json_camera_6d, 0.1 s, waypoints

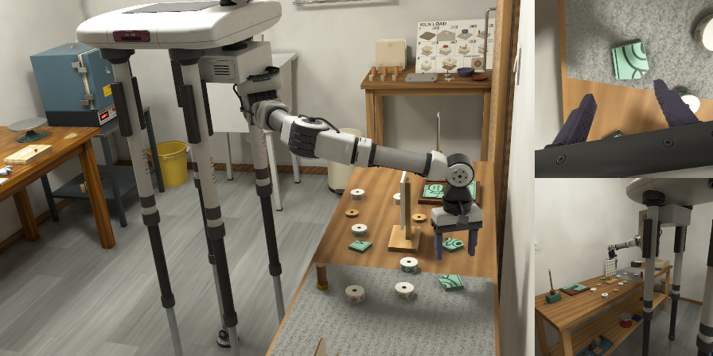R 468 185 1440, 9 91 40, -99 12 -3, 71. Base. Camera 877, -10 -91 -40
{"arm": {"position": [0.468, 0.185, 1.440], "rotation": [0.077, 0.396, -0.915, -0.992, 0.118, -0.033], "gripper": 0.071}, "base": [0.000, 0.000, 0.000]}

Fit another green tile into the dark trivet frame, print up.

{"arm": {"position": [0.456, 0.205, 1.425], "rotation": [0.034, 0.401, -0.915, -0.995, 0.101, 0.007], "gripper": 0.071}, "base": [0.000, 0.000, 0.000]}
